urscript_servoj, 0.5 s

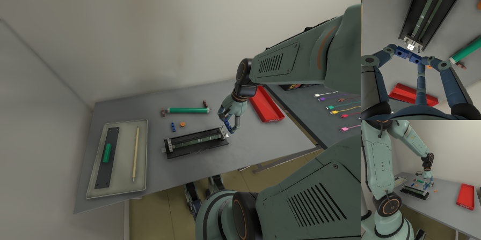R joints 17 -6 126 5 50 -19, 305 -91 123, 0 1 -100, 100 -1 0, 36, tips 0 -62 147, 6 6 146, -7 5 146. Torso joints 153. Base. Head -14 56. Camera 51 193 591, 54 -14 -83, -24 -97 0
servoj([0.2999, -0.1116, 2.1949, 0.0853, 0.8734, -0.3400])
rq_move(190)
set_thumb([0.000, -0.062, 0.147])
set_index([0.006, 0.006, 0.146])
set_middle([-0.007, 0.005, 0.146])
set_torso([0.153])
set_base([0.000, 0.000, 0.0000])
set_head([-0.2454, 0.9780])

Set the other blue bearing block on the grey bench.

servoj([0.4788, 0.0978, 2.1846, 0.1464, 0.6838, -0.5839])
rq_move(216)
set_thumb([0.000, -0.050, 0.148])
set_index([0.002, 0.000, 0.143])
set_middle([-0.002, -0.001, 0.142])
